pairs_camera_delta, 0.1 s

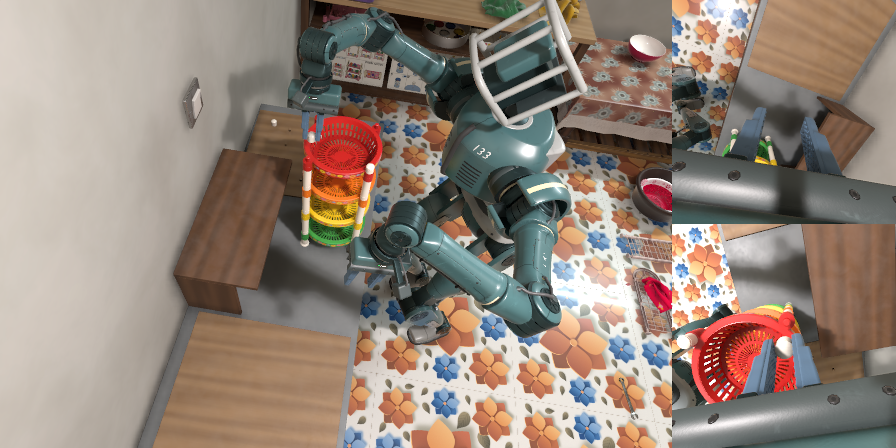R -56 -210 1039, -10 70 71, -99 -15 1, 19. L 48 112 897, -32 53 78, -95 -15 -28, 40. Base. Camera 1219, 8 -55 -83

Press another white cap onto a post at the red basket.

R: position x=-4 y=+17 z=-4 rotation rx=-0.3 ry=-0.2 rz=+0.1 grip=-19 | L: position x=+0 y=-1 z=+0 | base forward=+0 left=+0 turn_left=+0.0
